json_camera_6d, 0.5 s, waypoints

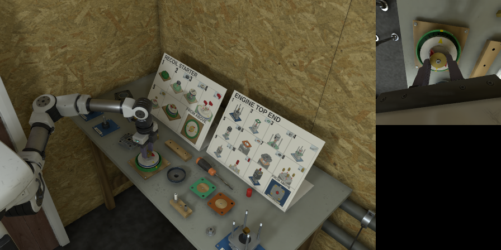R -165 111 1392, 1 77 64, 47 -57 67, 35. Base. Camera 1886, 0 -77 -64
{"arm": {"position": [-0.165, 0.111, 1.392], "rotation": [-0.881, -0.298, 0.368, 0.473, -0.567, 0.674], "gripper": 0.035}, "base": [0.000, 0.000, 0.000]}

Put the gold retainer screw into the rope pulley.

{"arm": {"position": [-0.165, 0.113, 1.394], "rotation": [-0.014, -0.640, 0.768, 1.000, -0.012, 0.009], "gripper": 0.000}, "base": [0.000, 0.000, 0.000]}
